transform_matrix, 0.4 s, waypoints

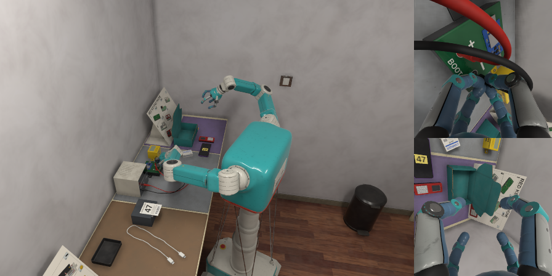R 483 -315 390, 66 12 -74, 73 -33 60, 69, tips 0 -42 123, 41 0 123, 0 41 123, -41 0 123. L 639 24 62, 69 -9 -71, 56 68 47, 2, tips 0 13 122, 7 0 119, 0 -3 118, -12 0 122. Base. Camera -324 1164 1319, 38 -71 -59, -87 -49 2
right matrix: 0.174 0.728 0.663 0.483 0.935 -0.334 0.122 -0.315 0.310 0.598 -0.739 0.390; gripper: 0.069; thumb: 0.000 -0.042 0.123; index: 0.041 0.000 0.123; middle: 0.000 0.041 0.123; ring: -0.041 0.000 0.123
left matrix: -0.449 0.562 0.695 0.639 0.724 0.684 -0.085 0.024 -0.523 0.465 -0.714 0.062; gripper: 0.002; thumb: 0.000 0.013 0.122; index: 0.007 0.000 0.119; middle: 0.000 -0.003 0.118; ring: -0.012 0.000 0.122
base: 0.000 0.000 0.000

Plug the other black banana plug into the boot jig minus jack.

right matrix: 0.174 0.728 0.663 0.483 0.935 -0.334 0.122 -0.315 0.310 0.599 -0.739 0.390; gripper: 0.070; index: 0.042 0.000 0.123; middle: 0.000 0.042 0.123
left matrix: -0.449 0.562 0.695 0.638 0.724 0.684 -0.085 0.025 -0.523 0.465 -0.714 0.055; gripper: 0.000; thumb: 0.000 -0.007 0.109; index: -0.013 0.000 0.104; middle: 0.000 0.015 0.104; ring: 0.017 0.000 0.100
